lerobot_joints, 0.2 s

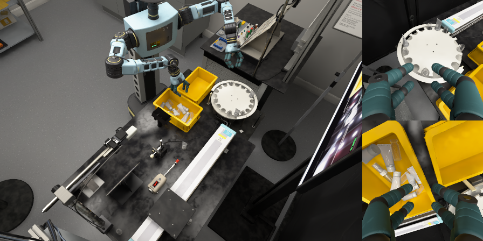R joints 110 40 -105 120 82 -70 -3, 459 -74 946, 35 13 -93, 5 99 16, 32, tips 19 -24 131, 19 24 131, -19 24 131, -19 -24 131. L joints 127 82 -117 122 82 -53 114, 530 283 1028, 66 -24 -71, -34 -94 0, 30, tips 19 23 131, 19 -23 131, -19 -23 131, -19 24 131. Torso joints 634. Base. Camera 1170 -691 2110, -40 35 -85, 60 80 5
{"right_j1.pos": 109.7, "right_j2.pos": 40.1, "right_j3.pos": -104.5, "right_j4.pos": 120.5, "right_j5.pos": 82.2, "right_j6.pos": -70.0, "right_j7.pos": -2.9, "right_grip.pos": 29, "right_thumb_x.pos": 18.6, "right_thumb_y.pos": -24.2, "right_thumb_z.pos": 130.9, "right_index_x.pos": 18.6, "right_index_y.pos": 24.1, "right_index_z.pos": 131.0, "right_middle_x.pos": -18.6, "right_middle_y.pos": 24.1, "right_middle_z.pos": 130.8, "right_ring_x.pos": -18.6, "right_ring_y.pos": -24.2, "right_ring_z.pos": 131.0, "left_j1.pos": 127.3, "left_j2.pos": 81.8, "left_j3.pos": -117.4, "left_j4.pos": 121.7, "left_j5.pos": 82.4, "left_j6.pos": -53.3, "left_j7.pos": 114.2, "left_grip.pos": 27, "left_thumb_x.pos": 18.6, "left_thumb_y.pos": 22.8, "left_thumb_z.pos": 131.2, "left_index_x.pos": 18.6, "left_index_y.pos": -23.1, "left_index_z.pos": 131.0, "left_middle_x.pos": -18.6, "left_middle_y.pos": -23.4, "left_middle_z.pos": 131.3, "left_ring_x.pos": -18.6, "left_ring_y.pos": 23.5, "left_ring_z.pos": 131.0, "t1.pos": 634.1, "forward.pos": 0.0, "left.pos": 0.0, "turn_left.pos": 0.0}

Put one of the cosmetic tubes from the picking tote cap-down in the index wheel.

{"right_j1.pos": 109.3, "right_j2.pos": 43.7, "right_j3.pos": -105.4, "right_j4.pos": 122.2, "right_j5.pos": 81.3, "right_j6.pos": -69.4, "right_j7.pos": -4.7, "right_grip.pos": 25, "right_thumb_x.pos": 18.6, "right_thumb_y.pos": -21.7, "right_thumb_z.pos": 130.4, "right_index_x.pos": 18.6, "right_index_y.pos": 19.6, "right_index_z.pos": 130.0, "right_middle_x.pos": -18.6, "right_middle_y.pos": 19.6, "right_middle_z.pos": 129.8, "right_ring_x.pos": -18.6, "right_ring_y.pos": -19.7, "right_ring_z.pos": 130.0, "left_j1.pos": 127.3, "left_j2.pos": 81.7, "left_j3.pos": -117.4, "left_j4.pos": 121.7, "left_j5.pos": 82.3, "left_j6.pos": -53.3, "left_j7.pos": 114.3, "left_grip.pos": 26, "left_thumb_x.pos": 18.6, "left_thumb_y.pos": 22.9, "left_thumb_z.pos": 131.2, "left_index_x.pos": 18.6, "left_index_y.pos": -22.9, "left_index_z.pos": 131.1, "left_middle_x.pos": -18.6, "left_middle_y.pos": -22.9, "left_middle_z.pos": 130.7, "left_ring_x.pos": -18.6, "left_ring_y.pos": 24.0, "left_ring_z.pos": 131.0, "t1.pos": 634.0, "forward.pos": 0.0, "left.pos": 0.0, "turn_left.pos": 0.0}
